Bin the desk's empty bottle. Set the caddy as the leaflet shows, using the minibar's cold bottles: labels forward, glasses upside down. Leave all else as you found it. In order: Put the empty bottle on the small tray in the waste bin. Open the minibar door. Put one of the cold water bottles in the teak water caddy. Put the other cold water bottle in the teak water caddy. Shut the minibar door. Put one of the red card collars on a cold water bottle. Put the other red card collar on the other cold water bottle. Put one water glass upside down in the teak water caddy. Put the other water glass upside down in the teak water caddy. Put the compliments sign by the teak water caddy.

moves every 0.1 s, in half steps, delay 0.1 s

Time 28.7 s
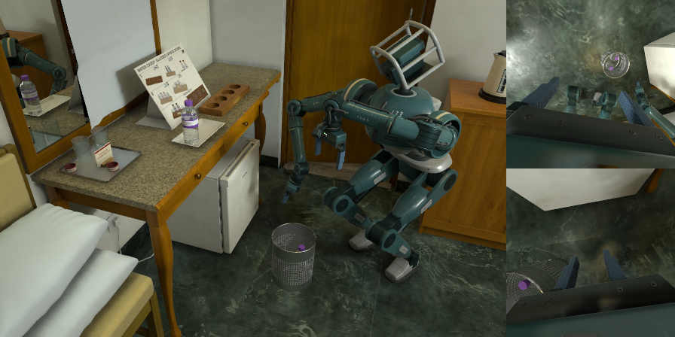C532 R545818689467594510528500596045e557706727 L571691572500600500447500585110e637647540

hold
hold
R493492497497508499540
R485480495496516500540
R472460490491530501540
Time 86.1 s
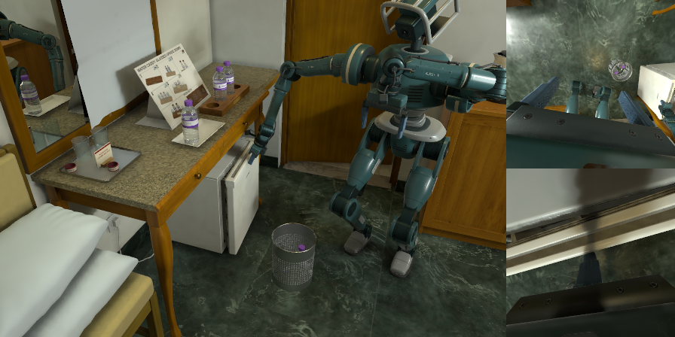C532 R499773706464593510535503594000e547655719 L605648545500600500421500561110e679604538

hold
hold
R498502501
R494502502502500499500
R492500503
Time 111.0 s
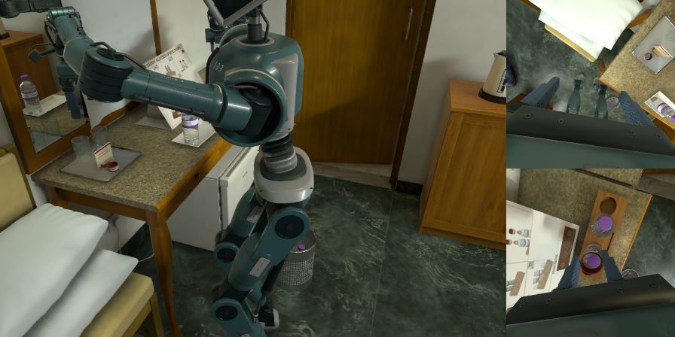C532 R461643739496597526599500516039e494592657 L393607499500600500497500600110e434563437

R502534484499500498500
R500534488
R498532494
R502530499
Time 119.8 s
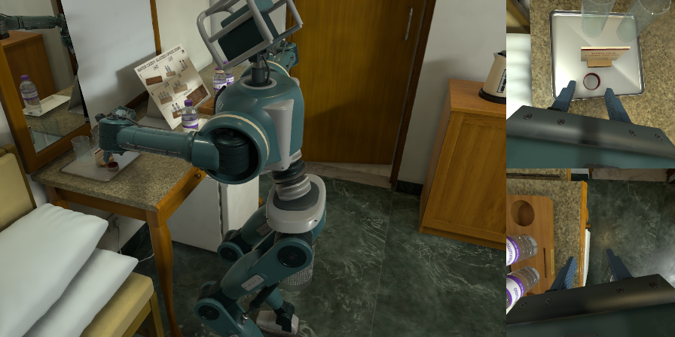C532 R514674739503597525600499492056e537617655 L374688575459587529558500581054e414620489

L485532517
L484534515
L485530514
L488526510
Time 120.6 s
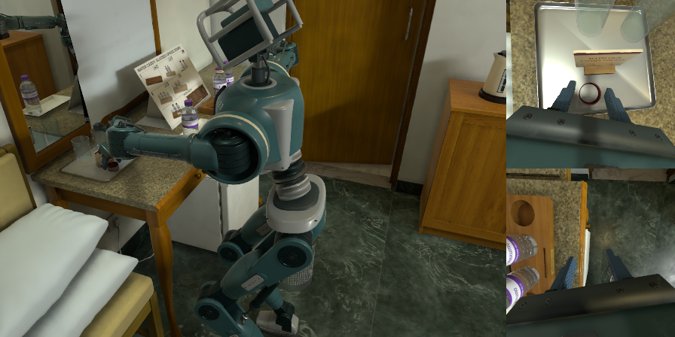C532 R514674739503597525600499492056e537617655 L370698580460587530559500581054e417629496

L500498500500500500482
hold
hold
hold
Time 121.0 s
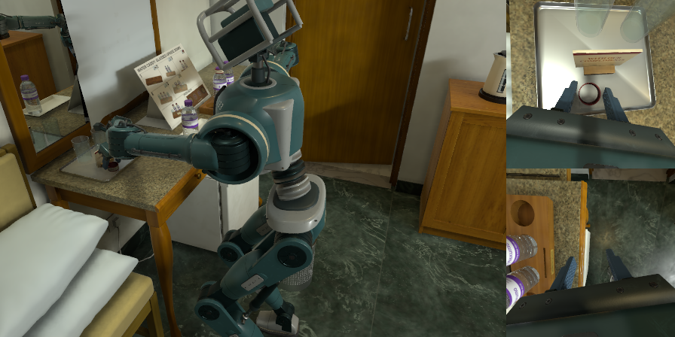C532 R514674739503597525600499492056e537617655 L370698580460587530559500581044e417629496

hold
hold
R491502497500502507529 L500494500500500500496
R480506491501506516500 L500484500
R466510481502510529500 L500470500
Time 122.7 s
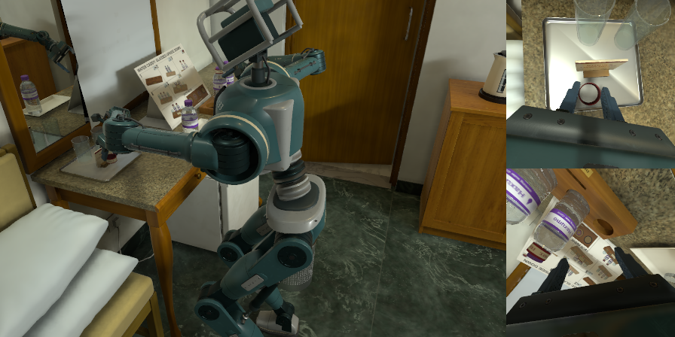C532 R468668708418553523519563424085e562620641 L369690580460587530559500581039e416624495

R426450441445530547500
R427448442443528544500
R427446442442528542500
R426450445440526539500
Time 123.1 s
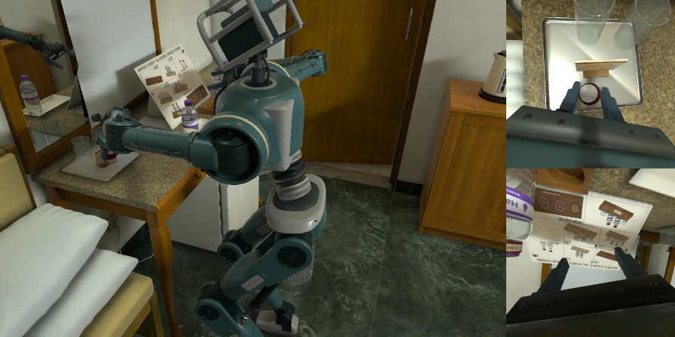C532 R452658695409533525483528405085e563621641 L369690580460587530559500581039e416624495

R427452450437526539500
R426456452435524535500
R425462453434524533500
R423470455431524530500
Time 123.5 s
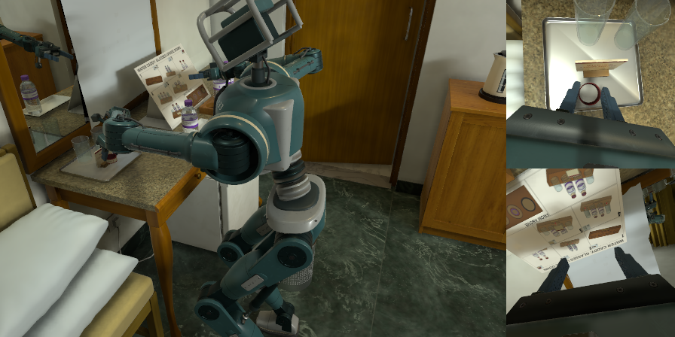C532 R437648684407521531464476410085e558620644 L369690580460587530559500581039e416624495

R419476455430524528500
R416488454430522524500
R411498455429522522500
R407510453428522518500
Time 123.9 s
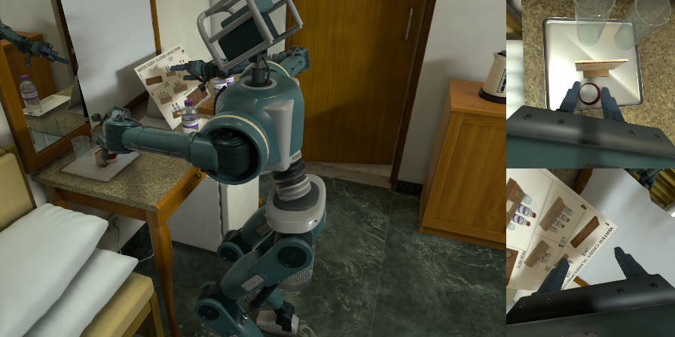C532 R421643674409521537460430441085e545621652 L369690580460587530559500581039e416624495

R404520448427522516500
R401530443425520513500
R402538440426520507500e383496514
R403544434426520503500e379494504
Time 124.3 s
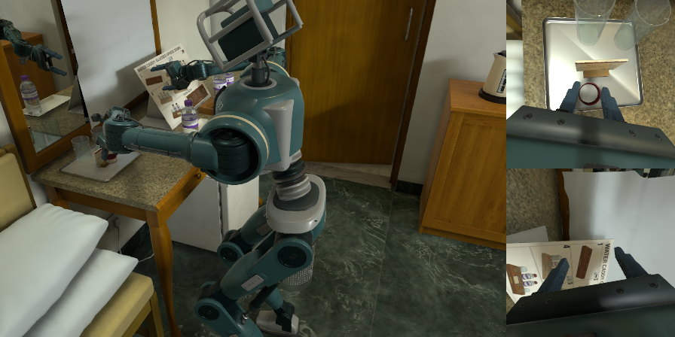C532 R401647663413531537464407492085e523623658 L369690580460587530559500581039e416624495

R408546431429518501500e385496496
R411552424428516496500e391500487
R414552422428516492500
R419550415428516487500
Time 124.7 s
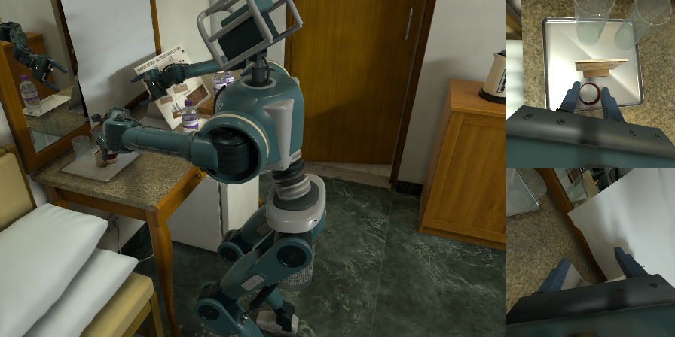C532 R382657649417549528466417544085e498622656 L369690580460587530559500581039e416624495

R425550413429516482500
R432546410428516477500
R442544414430514474500
R456534424438510474500
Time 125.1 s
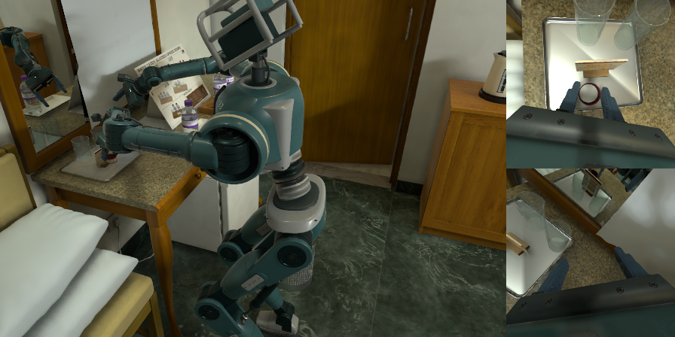C532 R366668631428569507465456583085e477624649 L369690580460587530559500581039e416624495

R468524440449508476500
R480516458465504482500
R490510473479502490500
R497504488491502497500
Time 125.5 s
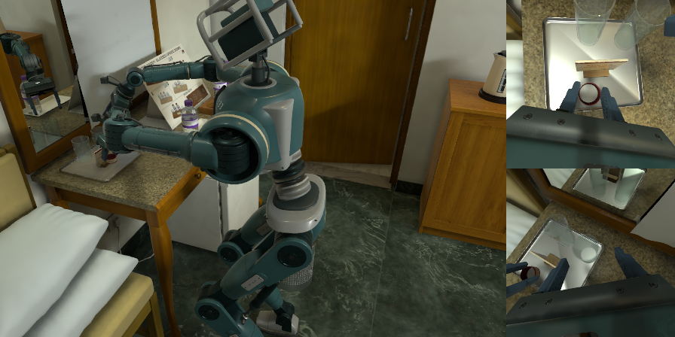C532 R358673617440579483467495594085e465627641 L369690580460587530559500581039e416624495

hold
R500500500500500500500
hold
hold
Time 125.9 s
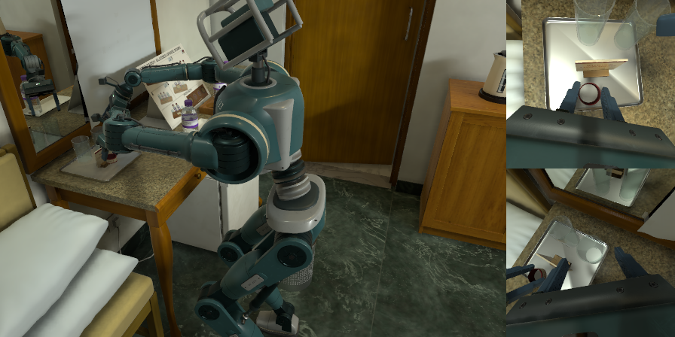C532 R358674616442579480467500595085e464628640 L369690580460587530559500581039e416624495

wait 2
R496508500
R492516498e493504493
R484530494e486508485
R481538493498500501500e482512483
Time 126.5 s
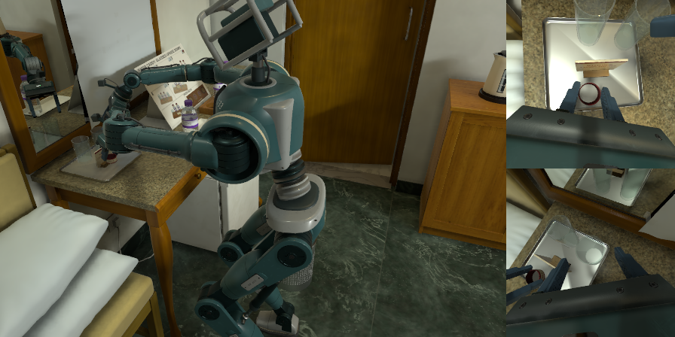C532 R357676616442579480467500595085e463628639 L369690580460587530559500581039e416624495

R478540492
R478534495
R477528491
R478530492
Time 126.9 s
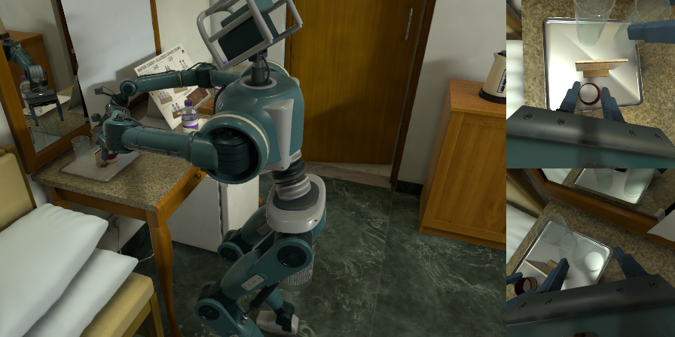C532 R352684614442578479467501594085e459631635 L369690580460587530559500581039e416624495

R481526493
R485520495
hold
hold
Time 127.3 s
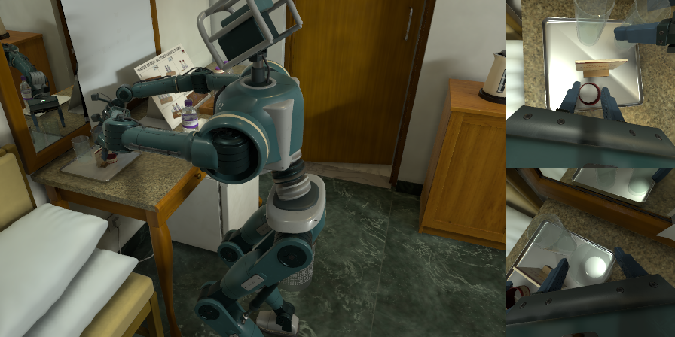C532 R349689613442579479467501594085e455635630 L369690580460587530559500581039e416624495

hold
R500500500500500500467
hold
hold
hold
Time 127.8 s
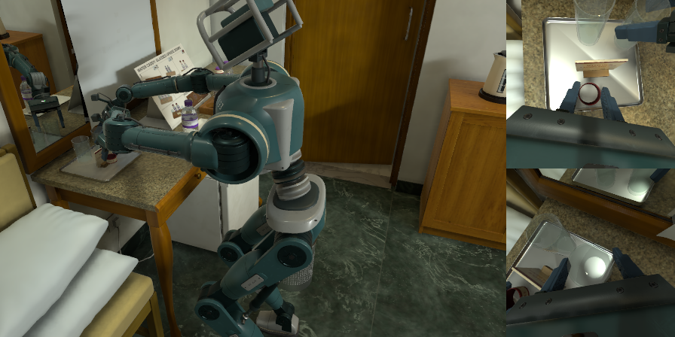C532 R349689613442578479467500594073e455635629 L369690580460587530559500581039e416624495

hold
hold
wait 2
R500486500
R500470500
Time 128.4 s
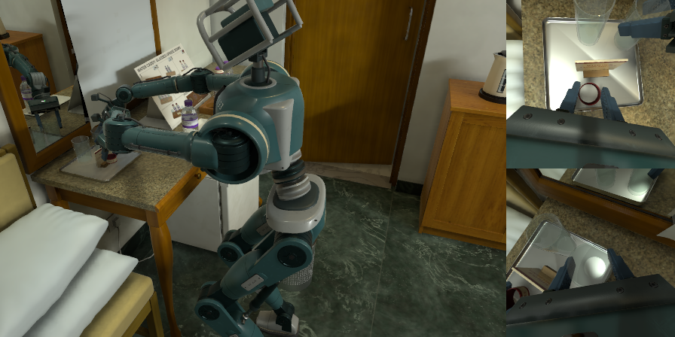C532 R349689613442578479467501594060e455635629 L369690580460587530559500581039e416624495

R502444496
R511426491
R528412477
R549408459e533450540
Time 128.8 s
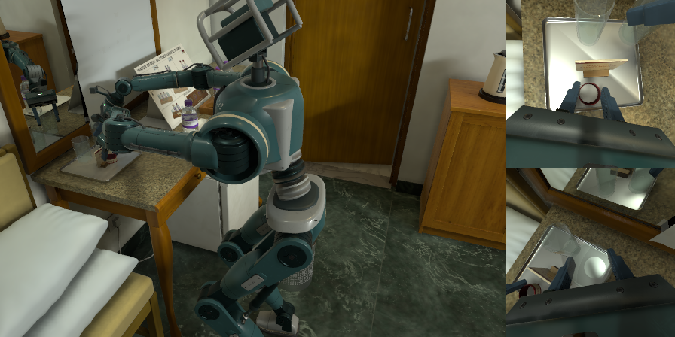C532 R349679612442578480467500595060e456630632 L369690580460587530559499581039e416624495

R562408448e539446542
R566406443e539448534
R561414446e530458524
R553424454e525464517
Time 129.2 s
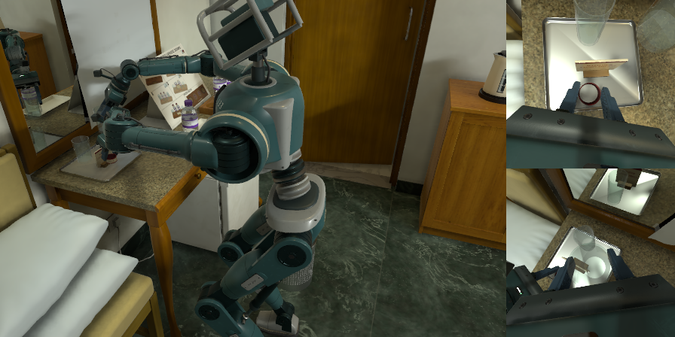C532 R361660602441578480468500595060e464620640 L369690580460587530559500581039e416624495

R539448468e515474509
R525468479
R512484490
hold
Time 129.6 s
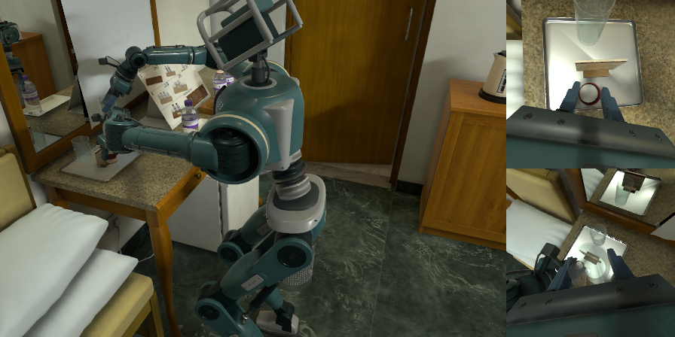C532 R370648595442579480467500595060e467614642 L369690580460587530559500581039e416624495

hold
hold
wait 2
B494500498
B483499495
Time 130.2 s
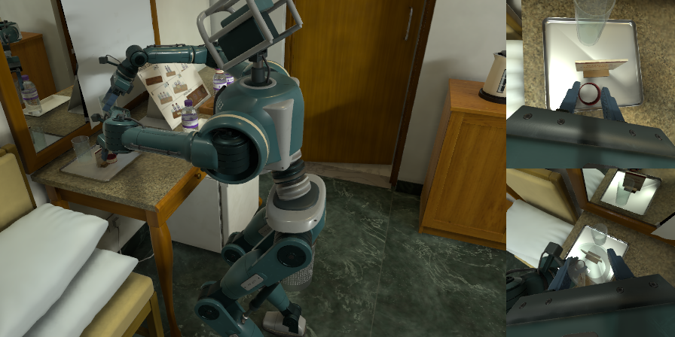C532 R370647595442579480467500595060e467614642 L369690580460587530559500581039e416624495

B469499490
B458499486
B448499483
B441498481
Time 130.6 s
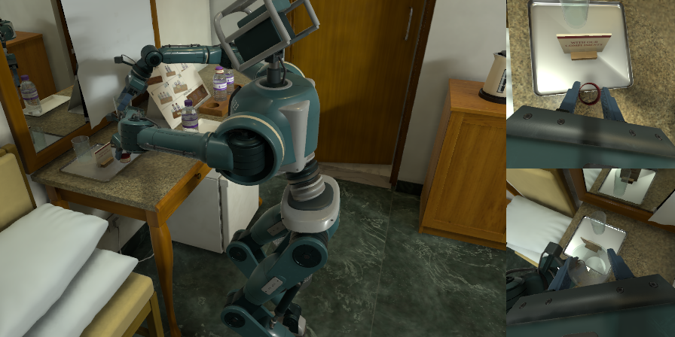C532 R386648597441579482470500596060e481614641 L385690582461587531561499579039e427624495

B435498479
B433498478
B433498478
B436499479
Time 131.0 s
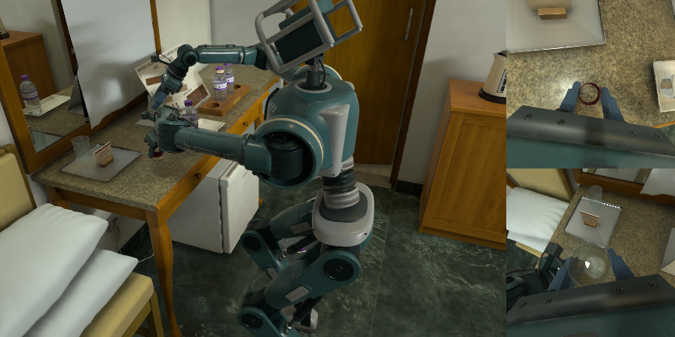C532 R418647599440579485476500597060e514614638 L415690584463587533566500575039e451624496

B440499480
B448499483
B457498486
B468499490
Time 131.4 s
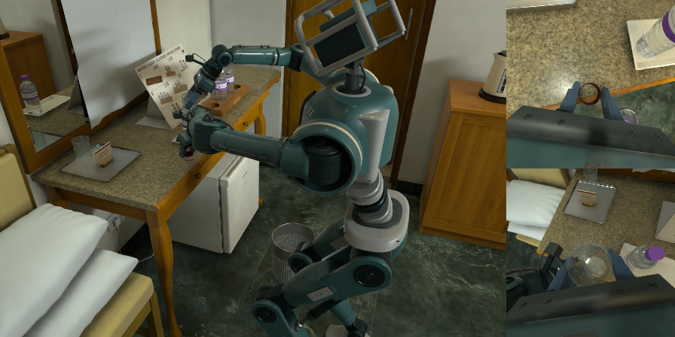C532 R446647599439579489482500598060e546614633 L442689585464586535570500571039e474624494

B480499493
hold
B499498499
B499495499
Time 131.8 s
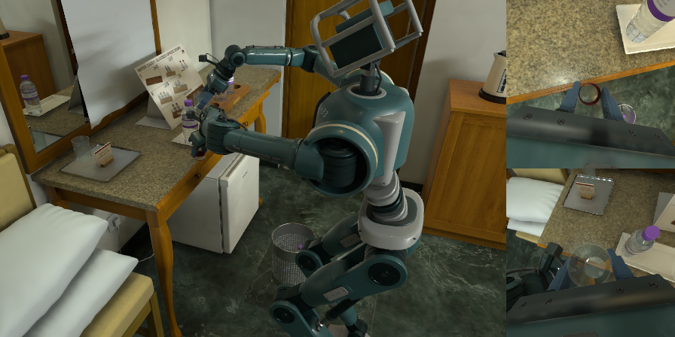C532 R454647599439579490483500599060e558614630 L451689585465586536571500570039e483624493

B496490498
B493486496
B491483495
B490480494
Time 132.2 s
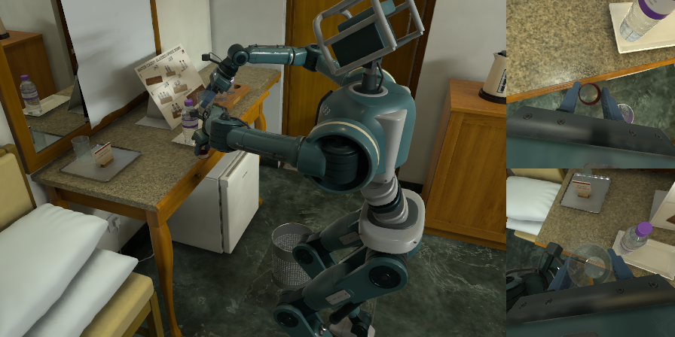C532 R458647604439579490484500599060e560614633 L454690589466587536572499570039e485624497

B488477494
B487474493
B486471492
B485468492
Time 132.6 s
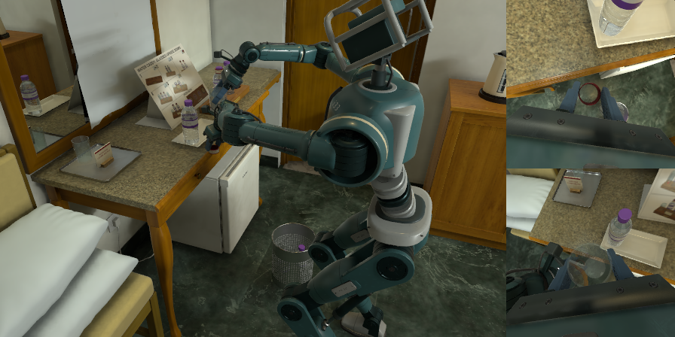C532 R468647614439579491486500599060e571614640 L464690599466587537573500568039e493624505

B484466491
B483464490
B482463490
B481461490
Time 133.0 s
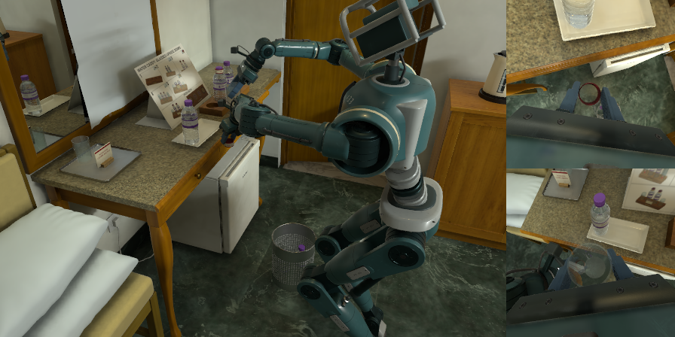C532 R483647627439579493489500599060e586614651 L479690613467587538575499566039e504624518

B481460489
B481460489
R500500500 B481460489
B481460489
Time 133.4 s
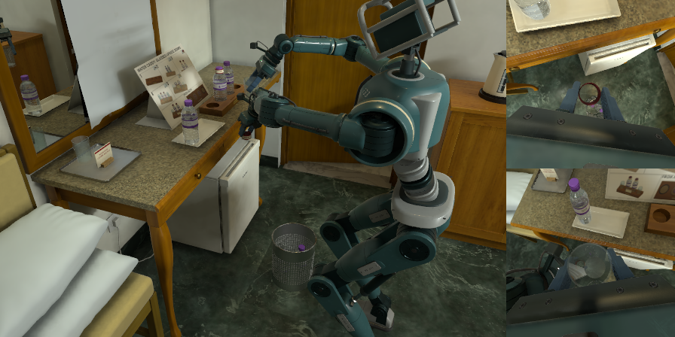C532 R500647643439579495492500600060e604614663 L496690629468587539577500564039e518624533

B481460489
B482462490
B482463490
B483465491
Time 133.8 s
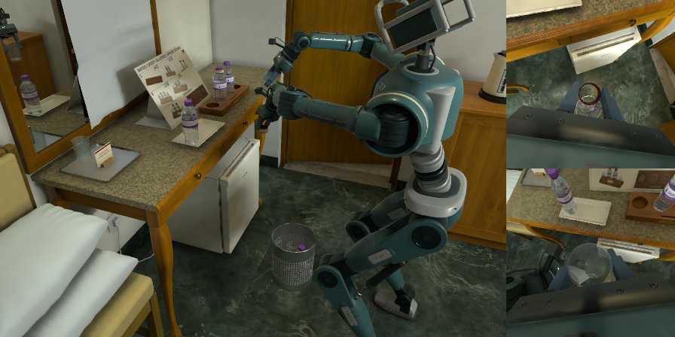C532 R518648658438579497495500600060e622614675 L513690644470587540579500561039e533624547

B484466491
B485468491
B486471492
B487474493
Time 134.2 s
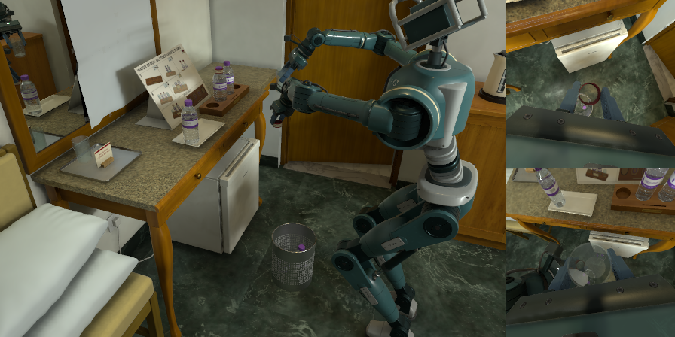C532 R533648670438579498497500600060e638614685 L528690656471587541581500559039e546624559

B489477494
B491480494
B492483495
B494487497
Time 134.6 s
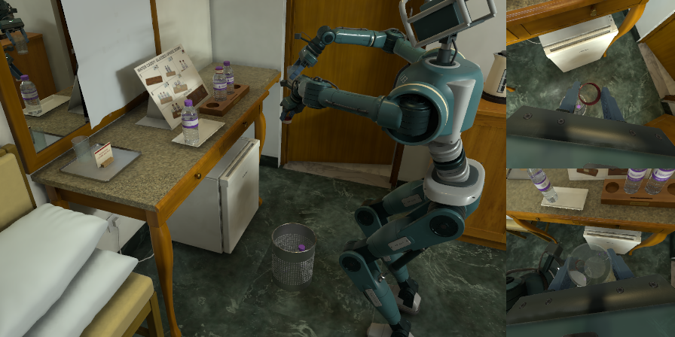C532 R544648678438579499499500600060e650614691 L539690664471587541582500558039e555624568

B495490498
B497494499
hold
B502498499
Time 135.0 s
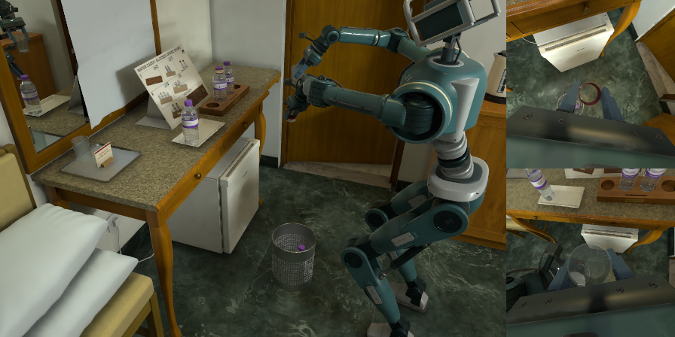C532 R548648681438579500500500600060e655614694 L543690667472587541582500557039e559624571

B504494497
B507488496
B509484495
B511480494
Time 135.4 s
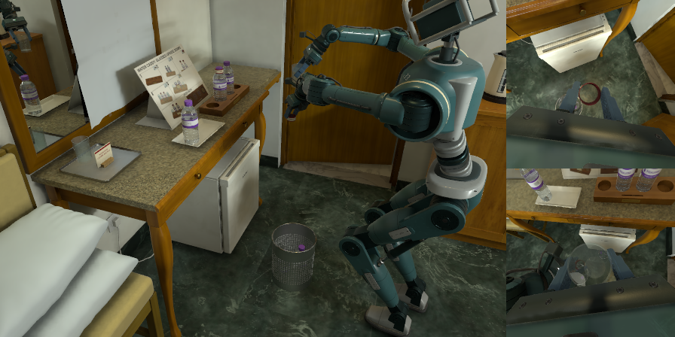C532 R549647685438579500501500600060e656614697 L543690671472587542582499557039e559624574

B513476493
B515472491
B516469490
B518467489
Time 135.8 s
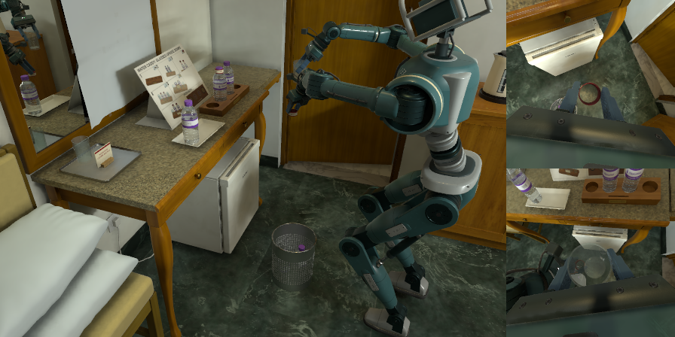C532 R552648699438579502503500600060e659614708 L546690686473587542584500555039e560624587

B519465489
B521463488
B521462488
B521461488
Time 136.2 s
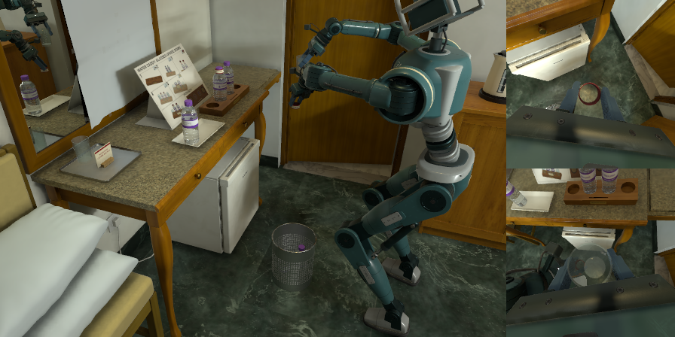C532 R558648720438579504506500600060e665614724 L551690706474587543585500552039e562624607

B521460488
B522460487
B522460487
B521462488
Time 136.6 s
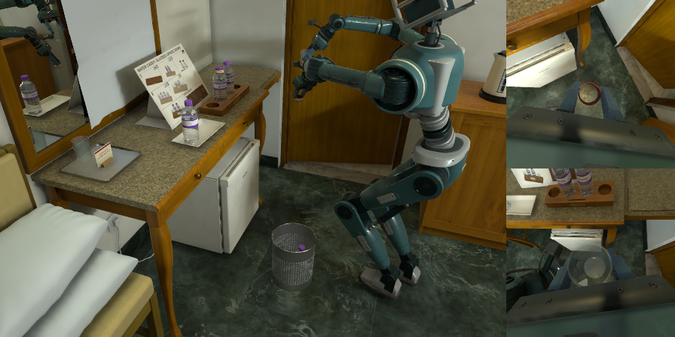C532 R565648743439579506510500600060e672614743 L558690729476587544587500549039e564624630

B520464489
B519466489
B517467489
B516470491
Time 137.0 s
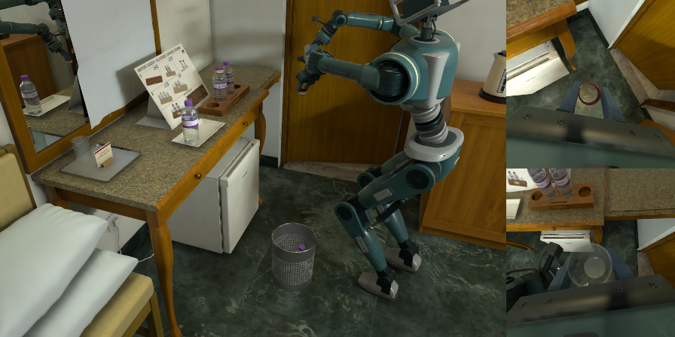C532 R571648763439579508513500599060e678614760 L564690750477587545589500546039e567624650

B514474492
B512478493
B510482494
B508486495
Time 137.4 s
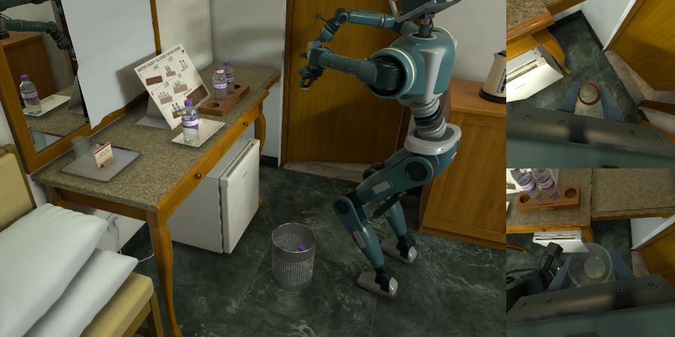C532 R577648777439579509515500599060e684614772 L569690764478587545590500544039e570624665

B506490497
B503494498
B503498499
B511498496
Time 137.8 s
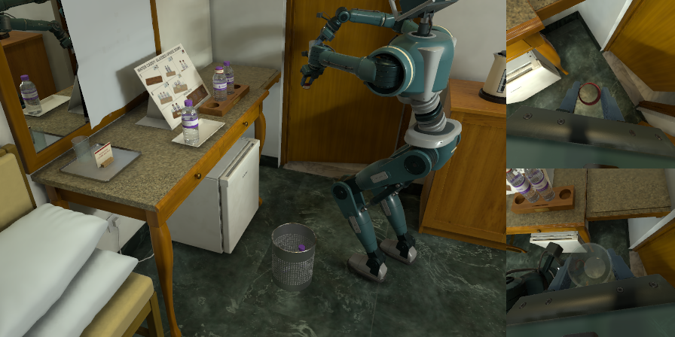C532 R579648782439579510516500599060e686614777 L571690769479587545590500543039e572624672

B524496491
B538493485
B549490480
B557488477
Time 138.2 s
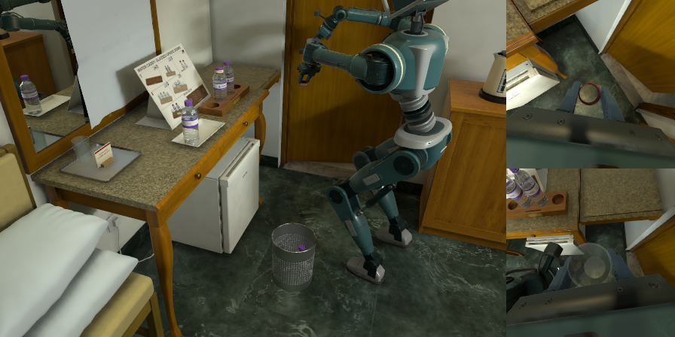C532 R576647793439579512519500598060e684614783 L567689780480586546592500540039e566624681

B562487475
B564487475
B564487475
B559488476
